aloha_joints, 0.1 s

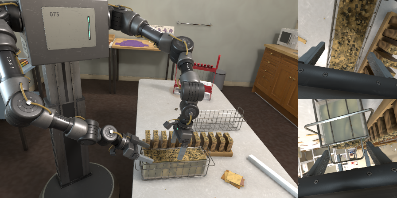R joints 48 3 -104 67 6 -13 -119, 517 165 125, 41 76 -50, -88 47 0, 88. L joints 75 26 -110 61 -60 7 9, 578 280 142, -6 -10 -99, -88 47 0, 104. Torso joints 896. Base. Camera 1064 -299 750, -70 56 -44, 60 80 7
[1.310, 0.455, -1.914, 1.069, -1.039, 0.122, 0.163, 0.94, 0.841, 0.054, -1.819, 1.163, 0.104, -0.232, -2.079, 0.80, 0.896, 0.000, 0.000, 0.000]

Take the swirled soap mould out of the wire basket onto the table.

[1.311, 0.456, -1.914, 1.071, -1.039, 0.121, 0.164, 0.94, 0.837, 0.051, -1.821, 1.152, 0.107, -0.225, -2.081, 0.80, 0.896, 0.000, 0.000, 0.000]
